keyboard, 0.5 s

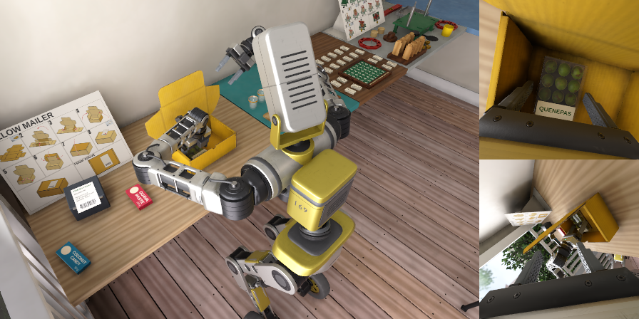R -68 729 1167, -66 53 -54, 63 78 0, 66. L -195 958 973, -18 97 18, 72 0 70, 97. Base. Camera 1773, -1 72 69, 100 1 0

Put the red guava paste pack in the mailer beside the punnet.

L> a30 r94 s48
